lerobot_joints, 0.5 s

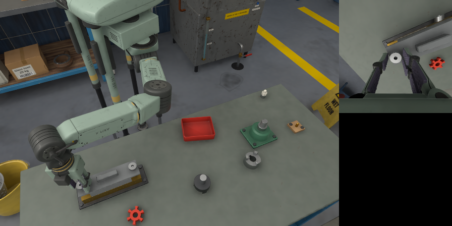R joints 25 105 81 68 79 104 128, 527 -527 960, 0 0 -100, 69 72 0, 36. Torso joints 597. Base. Camera 958 -509 1670, -48 43 -77, 68 73 -2
{"j1.pos": 24.8, "j2.pos": 104.8, "j3.pos": 80.7, "j4.pos": 68.1, "j5.pos": 79.2, "j6.pos": 103.8, "j7.pos": 128.4, "grip.pos": 30, "t1.pos": 596.6, "forward.pos": 0.0, "left.pos": 0.0, "turn_left.pos": 0.0}

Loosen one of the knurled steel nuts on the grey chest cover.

{"j1.pos": 24.9, "j2.pos": 103.8, "j3.pos": 79.3, "j4.pos": 68.2, "j5.pos": 80.6, "j6.pos": 104.8, "j7.pos": 162.2, "grip.pos": 19, "t1.pos": 596.6, "forward.pos": 0.0, "left.pos": -0.1, "turn_left.pos": 0.0}
